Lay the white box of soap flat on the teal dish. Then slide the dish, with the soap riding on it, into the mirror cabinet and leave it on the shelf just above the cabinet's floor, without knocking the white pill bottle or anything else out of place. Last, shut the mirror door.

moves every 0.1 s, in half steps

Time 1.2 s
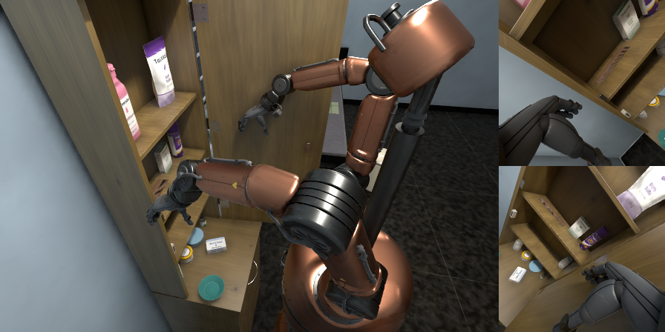C540 R500639463499600500403499523081t513490603i518589604m503590605r489590602e590575423 L443647365500600499597499477081t513510603i518411604m503411605r489410602e523578310

hold
R495506489499500501500 L503500489
R485518473496498504500 L508500470
R478526460491498505500 L511498456
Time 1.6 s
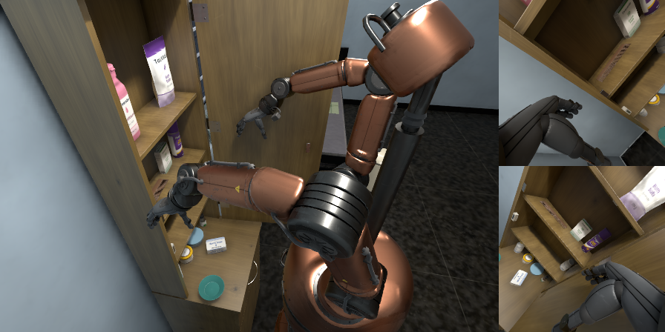C540 R498641459497600498403498522081t513490603i518589604m503590605r489590602e590575423 L444647361500600499597499477081t513510603i518411604m503411605r489410602e524578308

R477528456490498507500 L511498454
R473536449490498507500 L511500456
R464548437486498508500 L512500458
R456560431481500510500 L511500456
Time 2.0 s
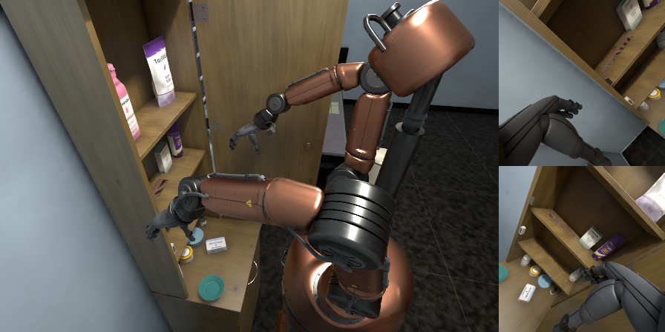C540 R490651446492599488402494521081t513490603i518589604m503590605r489590602e586575427 L446647351500600499597500477081t513510603i518411604m503411605r489410602e530577303

R452566435480504508500 L511500456
R449570441479506504500 L506500469
R446574444479508501500 L502498487
R446576452479512498500 L500500497
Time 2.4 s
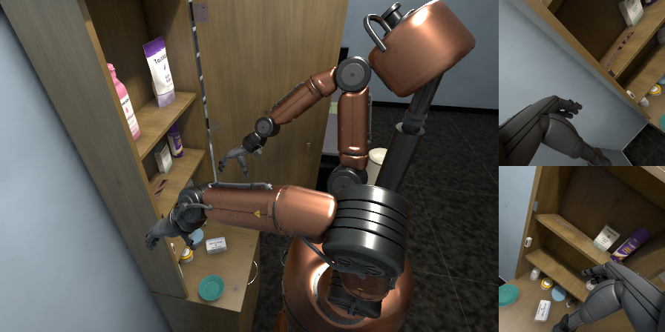C540 R479667433489595473404496528081t513490603i518589604m503590605r489590602e571577436 L448647346500600499597500477081t513510603i518411604m503411605r489410602e534576300

R448578458480516497500
R451584467485520493500
R454590478486522488500
R456594489489526486500
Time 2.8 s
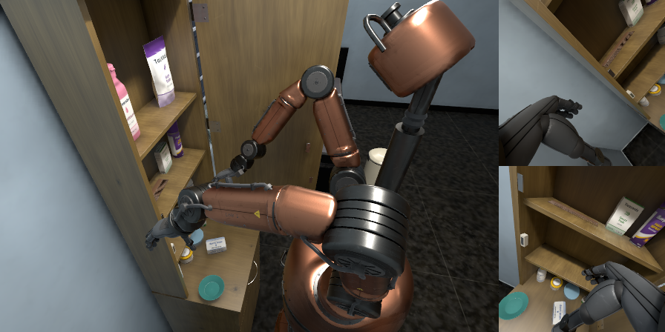C540 R468686427490592462410508542081t513490603i518589604m503590605r489590602e549584441 L448647346500600499597499477081t513510603i518411604m503411605r489410602e534576300

R460598499493530484500
R466598502497532486500
R472598505502532487500
R476596509506534486500
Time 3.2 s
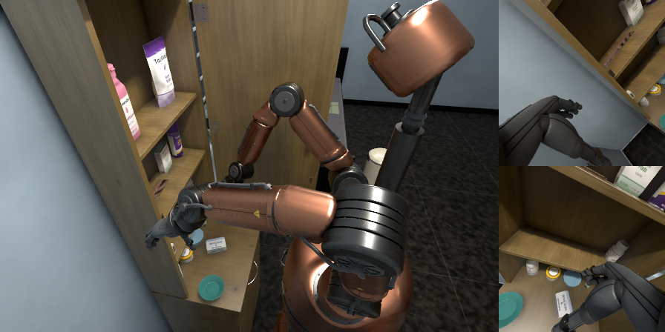C540 R461709427492593463424518563081t513490603i518589604m503590605r489590602e526595437 L448647346500600499597499477081t513510603i518411604m503411605r489410602e534576300

R479596510507534487500
R483594508510534490500e419564442
R488596511511534492500e425570436
R490594513513534493500e433578439
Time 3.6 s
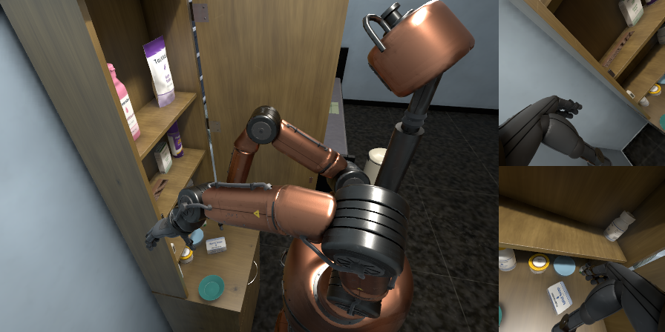C540 R457730430491596472445518581081t513490603i518589604m503590605r489590602e508609425 L448647346500600499597499477081t513510603i518411604m503411605r489410602e534576300

R493592513514534495500
R496590513516532499500
R496588513517532503500
R497582511517530503500
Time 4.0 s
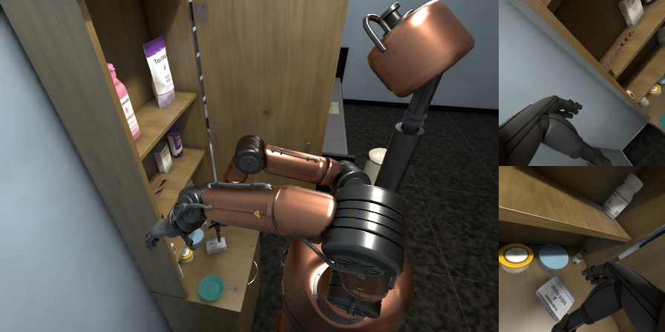C540 R456750433486598487467508594081t513490603i518589604m503590605r489590602e497629413 L448647346500600499597499477081t513510603i518411604m503411605r489410602e534576300

R500574511515526505500
R500556508511518503500
R501534504507512502500
R503516503504506501500
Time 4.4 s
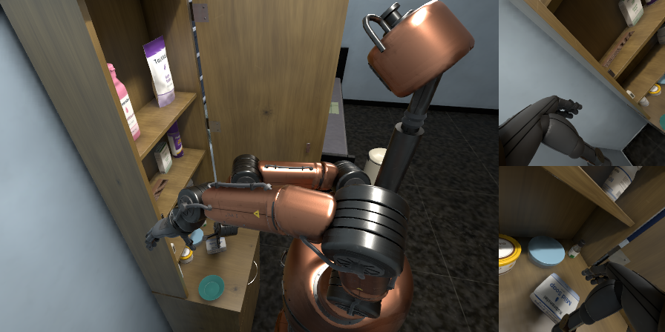C540 R456761435483599496479500598081t513490603i518589604m503590605r489590602e493643408 L448647346500600499597499477081t513510603i518411604m503411605r489410602e534576300

R501506501
hold
hold
R497502500
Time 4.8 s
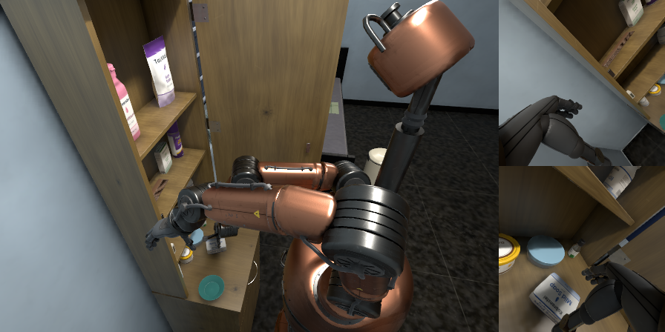C540 R455762435483598496479500598081t513490603i518589604m503590605r489590602e493644408 L448647346501600499597499477081t513510603i518411604m503411605r489410602e534576300

R486524505500498500500
R476548509
R480554508500498500500
R489550503
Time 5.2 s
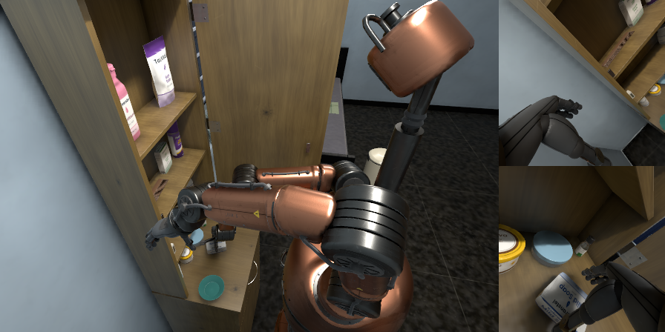C540 R451771437483599496478500598081t513490603i518589604m503590605r489590602e493654409 L447647346501600499597499477081t513510603i518411604m503411605r489410602e534576300

R497548500
R500544500
R500526500
hold
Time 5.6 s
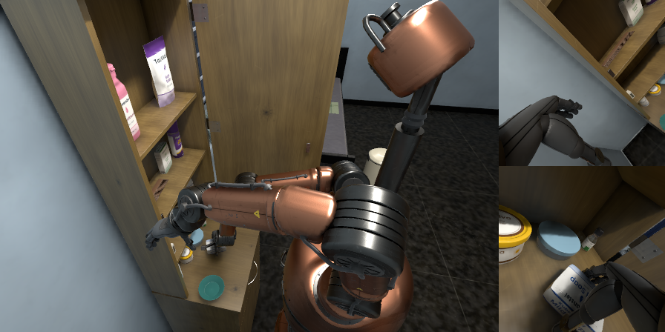C540 R451779437483599496478500598081t513490603i518589604m503590605r489590602e494663409 L448647346501600499597499477081t513510603i518411604m503411605r489410602e534576300

hold
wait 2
Rt500505501i500495501m500494500r500494500
Rt500512501i500488501m500488500r500488500
Ri500487501m500488500r500488500
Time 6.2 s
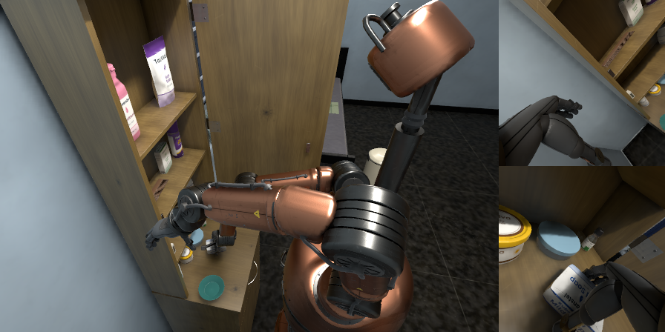C540 R451779437483599496478500598076t513495604i518583606m503584605r490584602e494663409 L448647346501600499597499477081t513510603i518411604m503411605r489410602e534576300

Rt500512500i500489500m500488500r500489500
R500500500t500511500i500490500m500489500r500489500
Rt500505500i500499500m500499500r500495500
Rt500510500i500497500r500499500
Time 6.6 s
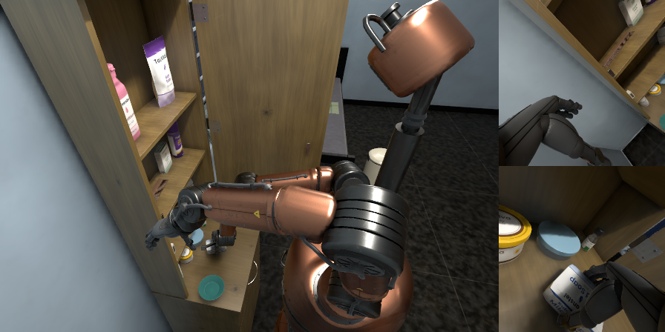C540 R451779437483599496478500598059t513502604i518573606m503573605r489573602e494663409 L448647346501600499597499477081t513510603i518411604m503411605r489410602e534576300

Rt500516500i500495500m500500499r500499500
Rt500515500i500494500m500498500r500499500
Rt500515500i500490500m500494500
R500494500
R500466500
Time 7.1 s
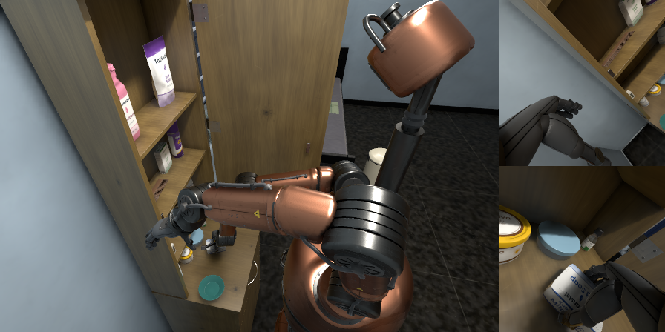C540 R451779437483599496478500598057t513504605i518574606m503574605r489574602e494663409 L448647346501600499597499477081t513510603i518411604m503411605r489410602e534576300

R499438499499498501500t500515499
R500436489499492501500
R503452477500486500500
R502472465500478500500
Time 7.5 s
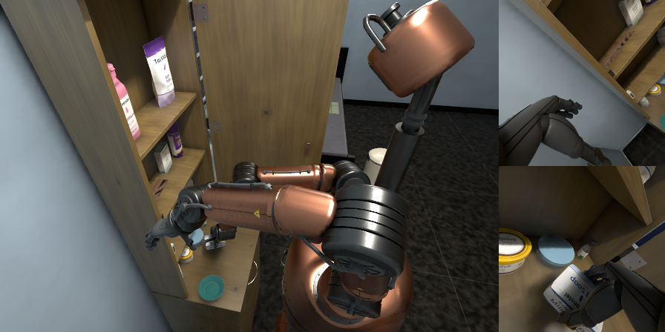C540 R451767434483598495472500596057t513504605i518574606m503574605r489574602e493650408 L448647346500600499597499477081t513510603i518411604m503411605r489410602e534576300

R501488455500472500500
R501496446500468500500
R502500445500466500500
R502502442500466500500
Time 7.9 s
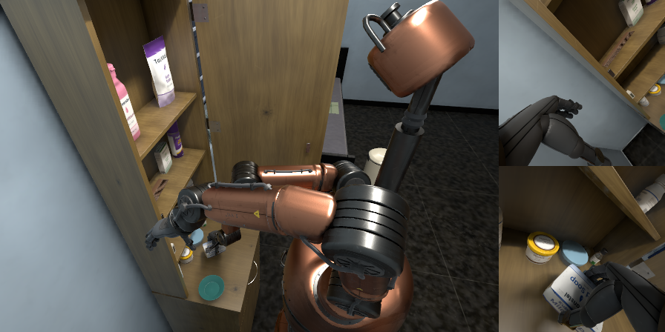C540 R451765423485598491450500587057t513504605i518574606m503574605r489574602e493647405 L448647346501600499597499477081t513510603i518411604m503411605r489410602e534576300

R502502442500466500500
R502502442500464500500
R502502442499464499500
R501502443500466500500
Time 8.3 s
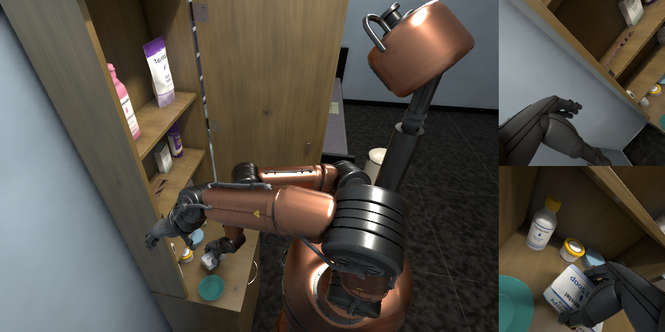C540 R452766410488598488429500570057t513504605i518574606m503574605r489574602e493647402 L448647346501600499597499477081t513510603i518411604m503411605r489410602e534576300

R502502442499466501500
R502502442499466501500
R502502445500466500500
R501502443500466500500
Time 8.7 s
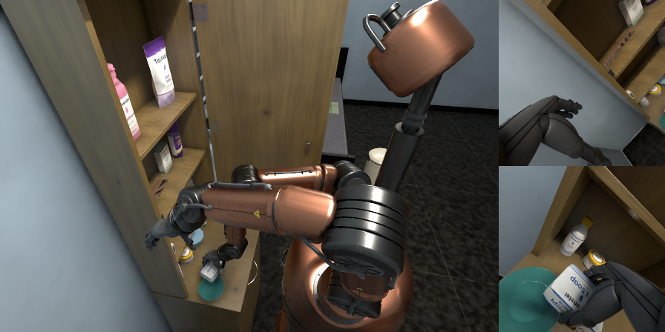C540 R452767397491598485413500549057t513504605i518574606m503574605r489574602e493648400 L448647346501600499597499477081t513510603i518411604m503411605r489410602e534576300

R501502443500466500500t499515499m500496499
R502502445500466500500
R504500446500468500500
R501500466499480501500
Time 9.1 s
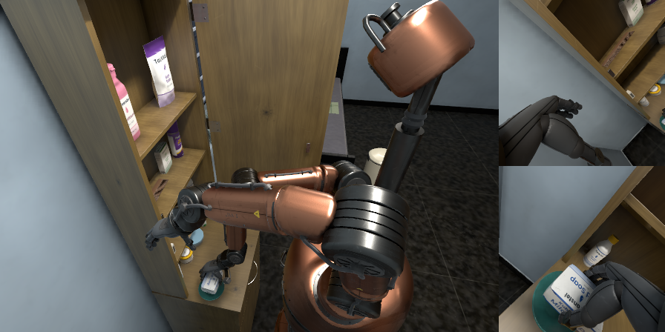C540 R453768385495599484403500526057t512504605i518574606m503574605r489574602e493648398 L448647346501600499597499477081t513510603i518411604m503411605r489410602e534576300

hold
R501498501
hold
R500500500
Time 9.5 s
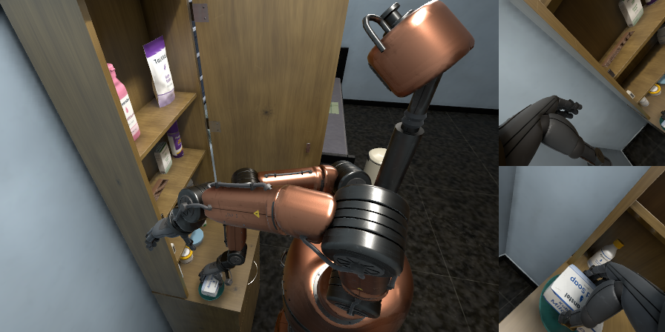C540 R453768384495598483403499523057t512504604i518574606m503574605r489574602e493649398 L448647346501600499597499477081t513510603i518411604m503411605r489410602e534576300

R494512503500500497500
R491522505
R494522506
R499518501
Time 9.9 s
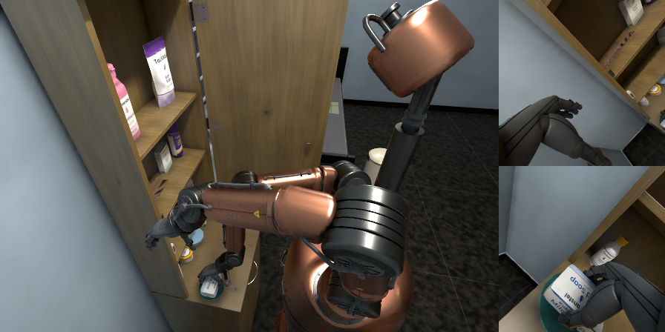C540 R452771384497598483403501523057t512504604i518574606m503574605r489574602e493652398 L448647346501600499597499477081t513510603i518411604m503411605r489410602e534576300

R500508500
hold
hold
R500500500t501514500i499494500r501498500
Rt500502501i499506498m500503499r501501500
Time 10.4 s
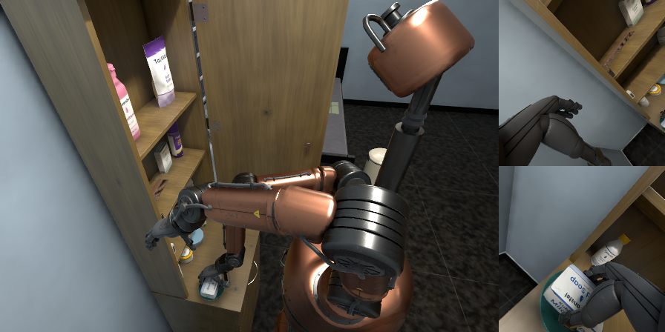C540 R451773384496598483403500523057t512504605i518574606m503574605r489574602e493654398 L448647346501600499597499477081t513510603i518411604m503411605r489410602e534576300

Rt501485498i500520494m500514497r500511498
Rt501472491i500530488m500529490r500523493
Rt499468486i501529486m500530488r500532487
Rt499478487m500520491r500523489
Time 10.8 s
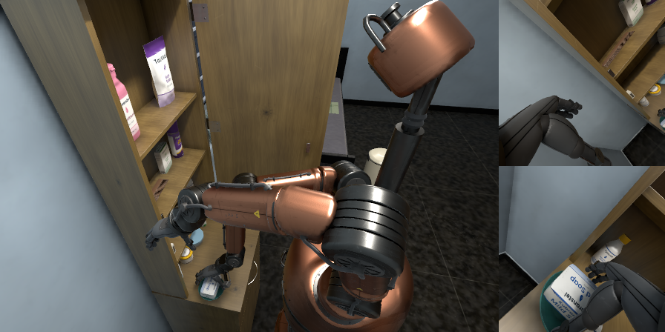C540 R451773384496598483403500523081t513485601i517598598m503595600r490590599e493654398 L448647346501600499597499477081t513510603i518411604m503411605r489410602e534576300

Rt500489491m500510494r500512493
Rm500505497r500506496
hold
R501504499507500499500t500499499
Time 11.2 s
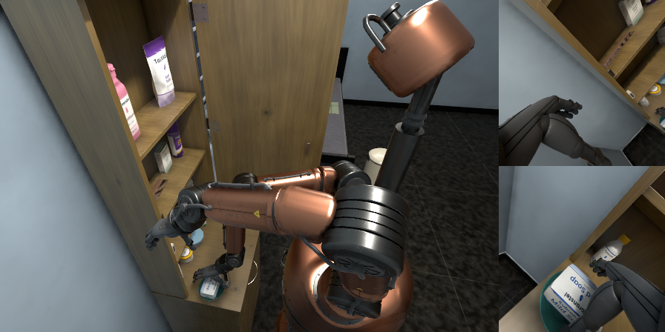C540 R451773384496598483403500523081t513469590i518610590m503610591r490610588e493654398 L448647346501600499597499477081t513510603i518411604m503411605r489410602e534576300

R503514494521500496500
R502520493527500496500
R502522493521500499500
R501524496513502499500
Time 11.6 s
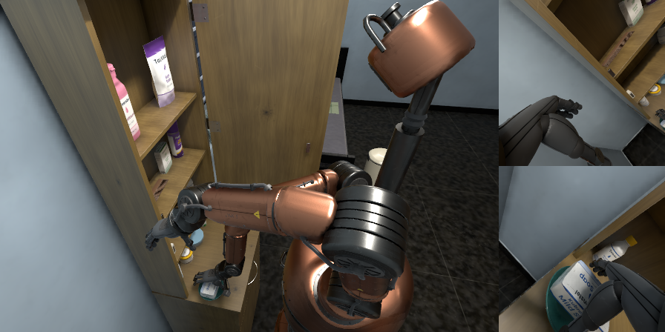C540 R452776383499600497403499522081t513469589i518610590m503611591r490611588e496657384 L448647346501600499597499477081t513510603i518411604m503411605r489410602e534576300

R501526501
R501520501
hold
Rt498500500
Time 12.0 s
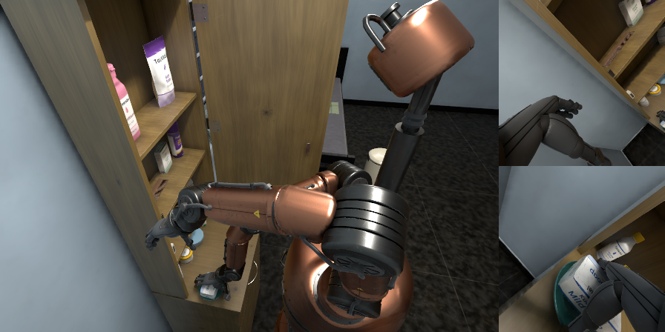C540 R452781383499600500403499523081t513469589i518610590m503611591r490611588e497661382 L448647346501600499597499477081t513510603i518411604m503411605r489410602e534576300

R500500500
Rt501500500
Rt502506506i500488509m500487509r500488509
Rt501512509
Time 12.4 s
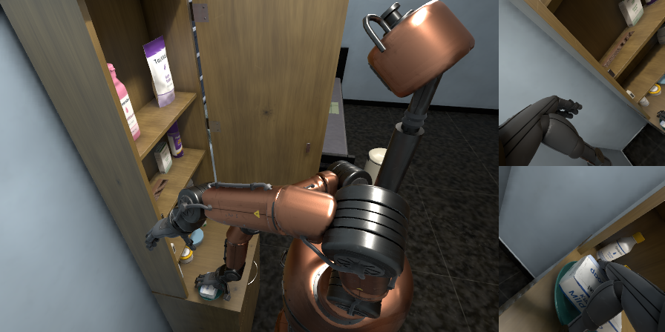C540 R452781383499600500403499523081t513471592i518605594m503605596r490605593e497662382 L448647346501600499597499477081t513510603i518411604m503411605r489410602e534576300

Ri500498502m500487509r500488509
Rt500499500i500507495m500488507r500488507
Rt500497497i500497502m500500499r500497502
Rt500500499i499490506
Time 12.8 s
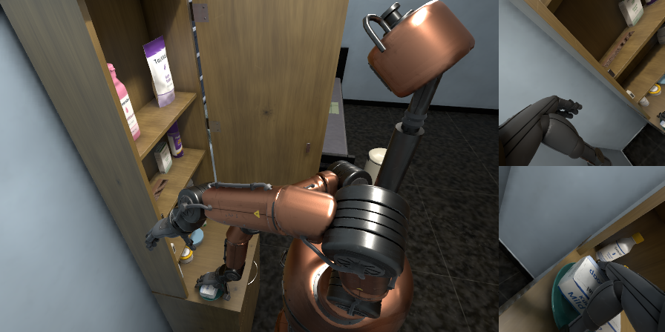C540 R452781383499600500403499523081t513473593i518604595m503598601r489596599e497661382 L448647346501600499597499477081t513510603i518411604m503411605r489410602e534576300

Rt500504501i499491505r500502499
Rt500506503i500496502m500498501r500499500
Rt499506503i501500500
hold
hold
